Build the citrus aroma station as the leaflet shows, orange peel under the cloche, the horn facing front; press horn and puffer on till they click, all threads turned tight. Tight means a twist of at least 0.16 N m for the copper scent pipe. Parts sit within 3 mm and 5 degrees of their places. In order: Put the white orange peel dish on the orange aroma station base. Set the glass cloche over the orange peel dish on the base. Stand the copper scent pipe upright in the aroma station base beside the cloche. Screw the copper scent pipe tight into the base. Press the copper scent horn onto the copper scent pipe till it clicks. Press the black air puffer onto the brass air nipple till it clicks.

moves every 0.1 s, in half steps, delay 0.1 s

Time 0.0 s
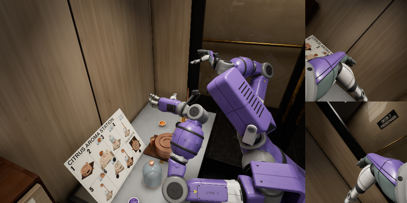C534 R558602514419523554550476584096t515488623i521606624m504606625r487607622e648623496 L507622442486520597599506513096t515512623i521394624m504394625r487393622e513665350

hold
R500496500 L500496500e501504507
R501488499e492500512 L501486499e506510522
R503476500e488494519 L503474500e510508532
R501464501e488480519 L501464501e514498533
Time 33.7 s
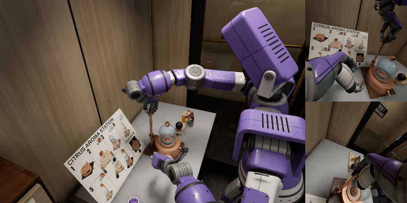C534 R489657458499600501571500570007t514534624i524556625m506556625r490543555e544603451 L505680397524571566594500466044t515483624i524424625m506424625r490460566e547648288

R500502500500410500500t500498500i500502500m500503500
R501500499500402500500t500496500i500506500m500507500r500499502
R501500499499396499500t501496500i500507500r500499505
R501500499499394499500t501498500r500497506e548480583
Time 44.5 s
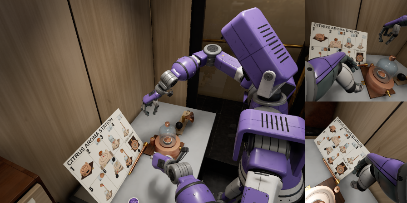C534 R489658457500600501401500489020t515529624i524564625m506564625r490540566e576595499 L505680397524571566594500466044t515483624i524424625m506424625r490460566e547648288

R497500500499420499500t500504500i500496500m500496500e493558504
R499500501500416500500i500495500m500496500e480578496
R500502500500412500500t500503500i500495500m500496500e466582480
R501506501500402497500t500503500i500495500m500496500
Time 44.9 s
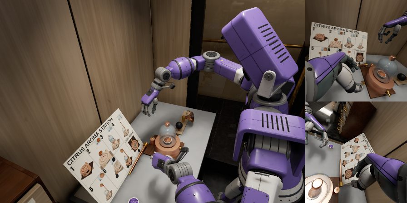C534 R489657457500600501423500437013t515532624i524560625m506560625r490540566e575607500 L505680397524571566594500466044t515483624i524424625m506424625r490460566e547648288

R500500500500410500500t500503500i500495500m500496500
R500500497499448501500t500503500i500495500m500495500
R499500499500484500500t500503500i500495500m500495500
Rt500503500i500496500m500495500
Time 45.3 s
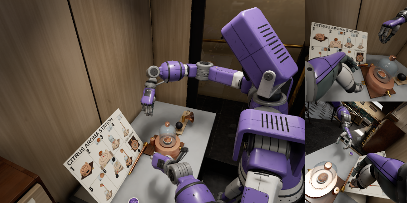C534 R489658457499600500468499405004t515536624i524554626m506555625r490540566e566615493 L505680397524571566594500466044t515483624i524424625m506424625r490460566e547648288

Rt499503500
R500500500t499503500
R500500500501522499500t500504500
R500500503503564500500
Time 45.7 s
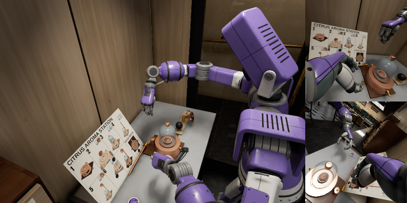C534 R489658457500600500469500405000t515539624i524551626m506551625r490540566e565615492 L505680397524571566594500466044t515483624i524424625m506424625r490460566e547648288

R501500501501594501500t500501499i499498499m500499499
R503498500499596501500t501508497i499495498m500495498r500500498e553468541
R500498497497594503500t501510497i498494498r500500497
R499500499499590501500t500503499i500498499m500498499r500500497
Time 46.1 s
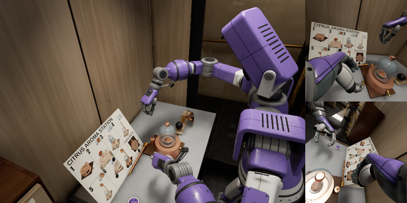C534 R489658458501600501424501436000t515541624i524550625m506550625r490540566e575612500 L506680397524571566594500466044t515483624i524424625m506424625r490460566e547648288

R499500499499588501500r500500497
R500500500499594501500r500500497
R501500499500602500500r500501498
R499498499501612501500i499499500
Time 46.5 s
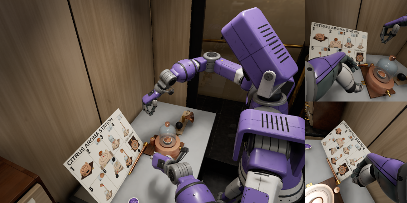C534 R489658458500600500400500494000t515541624i524549625m507550625r490540562e576605501 L505680397524571566594500466044t515483624i524424625m506424625r490460566e547648288

R497498497501614501500
R499500499500616500500
R500502500500614500500e427500426
R500502500501614499500
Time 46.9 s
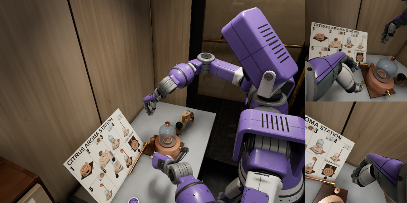C534 R489658457499600500420500559000t515541624i524550625m507550625r490541561e564604491 L505680397524571566594500466044t515483624i524424625m506424625r490460566e547648288

R501500499501614499500e435494410
R503502497500614497500e442474404
R501498499501612499500e451466398
R500498500501608499500e457490402
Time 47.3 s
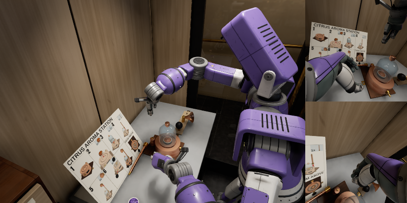C534 R489658458499600500498500600000t515541624i524550625m507550625r490541561e552602474 L505680397524571566594500466044t515483624i524424625m506424625r490460566e547648288

R499496499500600500500
R501504499499586499500e472522415
R501502499500554500500t500501500i500501500m500501500r500500501
R500496500501518501500t500495501i501508501m500508501r500499503
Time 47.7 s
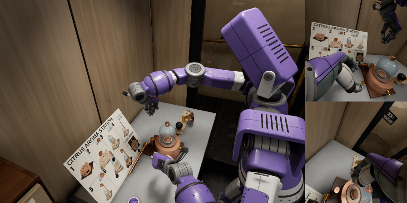C534 R489658457500600500559500581000t515541624i524550625m507550625r490541561e544603455 L505680397524571566594500466044t515483624i524424625m506424625r490460566e547648288

R501502501500472500500t500490501i501512501m500513501r500499505
R500500503500436500500t500489500i500513500m500512500e521476562
R499498501500412500500t500493500i499508499
R500498500500398500500e537456577
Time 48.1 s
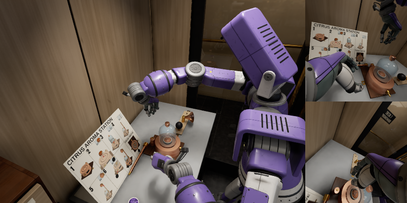C534 R489658458500600501555500584014t515532625i524561626m507561625r490540565e545601458 L505680397524571566594500466044t515483624i524424625m506424625r490460566e547648288

R501502499500392500500i500501500
R501500499499390499500
R500500500499392499500
R500500500500390500500
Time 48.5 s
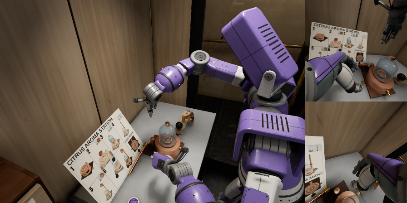C534 R489658458500600501492499600020t515529624i524565625m507564625r490540566e554593474 L505680397524571566594500466044t515483624i524424625m506424625r490460566e547648288

R500500500500388500500
R500500500499388499500e568504576
R501500501499390499500
R501500501497396500500e558514555
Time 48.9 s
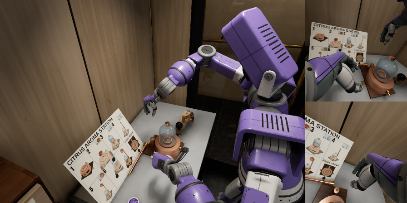C534 R489658457500600501417500555020t515529624i524564625m507564625r490540566e567592490 L505680397524571566594500466044t515483624i524424625m506424625r490460566e547648288

R500500500497402500500
R499500501499408501500
R497498503499416501500
R497502503499422499500t500505500i500495500m500496500
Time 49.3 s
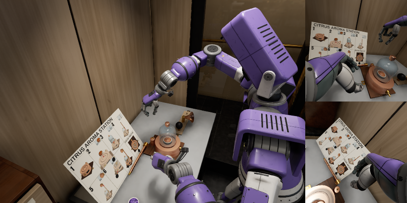C534 R489658457500600501401500486020t515529624i524564625m507564625r490540566e576596500 L505680397524571566594500466044t515483624i524424625m506424625r490460566e547648288

R497500500499418499500t500506500e489562502
R499500499499418499500i500494500m500495500e478580493
R499502501499408499500t500505500i500494500m500495500e462582475
R500504503500398500500t500505500i500494500m500495500
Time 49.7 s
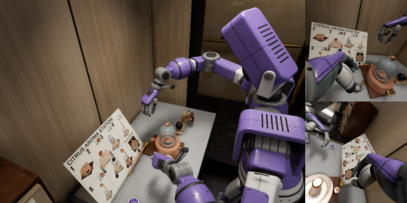C534 R489658457500600501424501434010t515534625i524560626m507560625r490540566e575608500 L505680397524571566594500466044t515483624i524424625m506424625r490460566e547648288

R501502499500418500500t500505500i500494500m500495500
R500500497500458500500t500505500i500495500m500495500
Rt500505500m500495500
R501500501t500506498i499495498m499497499
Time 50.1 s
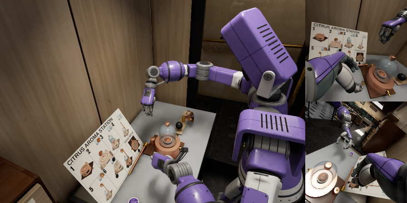C534 R489658457499600500467500406000t515539625i524553626m507554625r490540566e566615493 L505680397524571566594500466044t515483624i524424625m506424625r490460566e547648288

Rt501514495i498492497m499494497r500500497
R499500501501528499500t501512495i498494497
R499502501501572499500t501504499i499498500m500498500r500500497
R501500501500596500500r500500497e560476548
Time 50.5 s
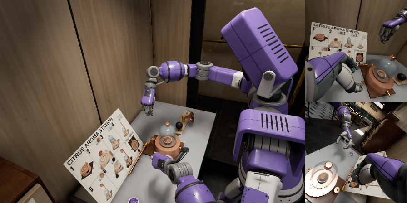C534 R489658458500600501462501407000t515544624i524550625m506551625r490540563e567615494 L505680397524571566594500466044t515483624i524424625m506424625r490460566e547648288

R503498500498596504500
R501498499498592504500t500503499m500499499r500501498
R500500497499590501500i500499499r500501501
R499500499499590501500r500500502
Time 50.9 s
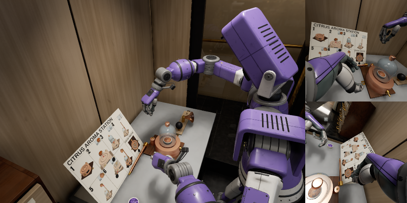C534 R489658458500600501417501444000t515542625i523550626m506551626r490540561e576609502 L506680397524571566594500466044t515483624i524424625m506424625r490460566e547648288

R499500499499594501500t501504499
R499500499500604500500t501505499
R499498499500612500500
R499498499500614500500t501504499
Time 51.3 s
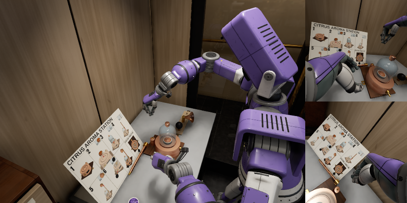C534 R489658458500600500401500517000t514541625i523548625m506551625r490541562e574605499 L506680397524571566594500466044t515483624i524424625m506424625r490460566e547648288

R499500501501614501500e431494433
R500500500501614499500r500500501
R500500500501614499500i501501500e432500416
R501504499500614497500e435492410
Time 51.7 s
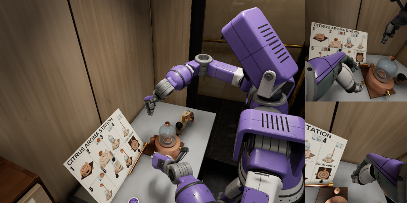C534 R489658458499600500444500583000t514541625i523548625m506551625r490541563e560604487 L505680397524571566594500466044t515483624i524424625m506424625r490460566e547648288

R501502499501616499500t500503498e443472401
R503498497501614499500t500503499i500502500e450472397
R500494497500606500500t500503499r500500501e459494405
R500500497500596500500t501504499m500498500
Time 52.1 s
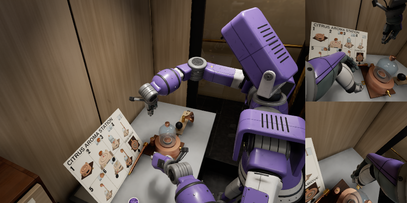C534 R489658458499600500522500598000t514541624i524548625m506551625r490541563e549600468 L505680397524571566594500466044t515483624i524424625m506424625r490460566e547648288

R500502500500584500500r499500500e472520415
R500502500500548500500t501500499i501505501m500502500r499500500
R500496500500510500500t500493500i502510501m500509500r500500501
R503502500500464497500t500488500i502514501m500513500r501500502e512492537
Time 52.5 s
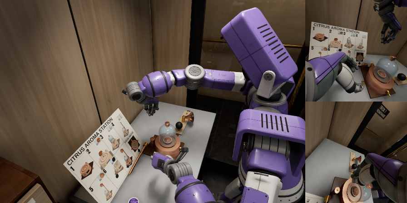C534 R489658458499600501571500570000t514541625i523549625m506551625r489541564e544603452 L505680397524571566594500466044t515483624i524424625m506424625r490460566e547648288

R500500503500430500500t500489500i500511499m500511500
R499498501499408501500i499509500
R500498500500398500500e540452577
R501500499500390500500t501500500i500502500
